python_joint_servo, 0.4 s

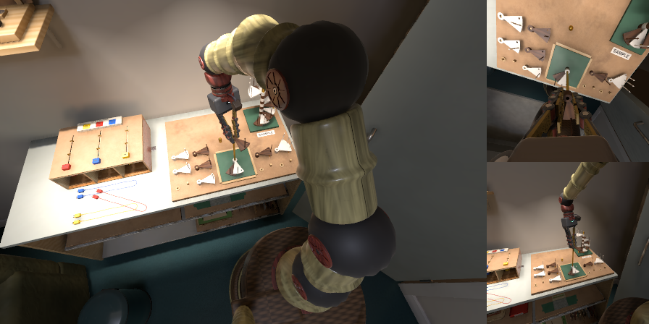R joints -16 12 23 89 -3 70 -9, 526 126 240, -22 -11 -97, 44 -90 0, 17. Torso joints 250. Camera 43 181 874, 49 -10 -86, -19 -98 0
arm.servo_j([-0.272, 0.206, 0.403, 1.557, -0.048, 1.216, -0.165])
arm.gripper.move(0.017)
torso.move(0.250)

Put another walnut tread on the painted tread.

arm.servo_j([-0.271, 0.211, 0.411, 1.562, -0.049, 1.199, -0.164])
arm.gripper.move(0.000)
